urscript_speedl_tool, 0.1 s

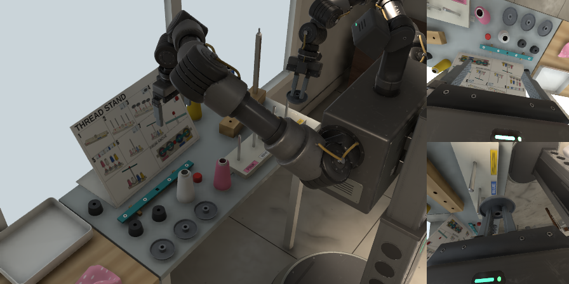R 287 1134 1475, -21 88 -42, 91 1 -42, 20. L -115 989 1205, 0 100 0, -63 0 -78, 110. Camera 1309, 0 68 74, 100 0 0

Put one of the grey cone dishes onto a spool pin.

speedl(in_tool([0.011, 0.022, -0.003, 0.00, 0.00, 0.00]), a=5) # right
rq_move(222) # right
speedl(in_tool([0.000, 0.000, 0.000, 0.00, 0.00, 0.00]), a=5) # left
rq_move(0) # left
